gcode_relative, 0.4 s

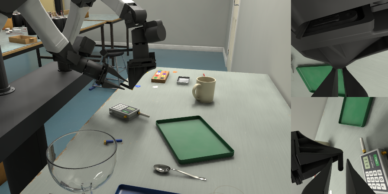R 397 59 133, 87 23 -44, -37 -31 -88, 26. L 423 63 128, 13 -33 -93, -18 92 -35, 9. Camera 620 -790 448, -15 91 -38, 99 17 0

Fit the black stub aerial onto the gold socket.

T1 G91 G1 X4.4 Y1.3 Z-0.6 A0.4 B-0.6 C0.1 S21.7
T2 G91 G1 X4.5 Y1.3 Z-0.3 A0.2 B-1.0 C0.3 S0.0
